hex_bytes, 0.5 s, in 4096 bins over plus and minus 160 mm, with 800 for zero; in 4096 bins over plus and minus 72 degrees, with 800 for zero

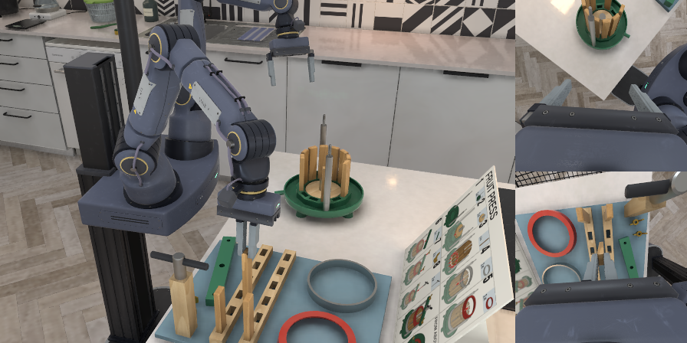R -27 619 795, -5 99 -13, -93 0 36, 10. L 99 514 1474, 10 92 -39, -97 0 -26, 110. Base. Camera 789, -1 49 87, 100 1 0

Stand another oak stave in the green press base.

35547C6D27E27FC923FF07FD7FC800800800800000800800800
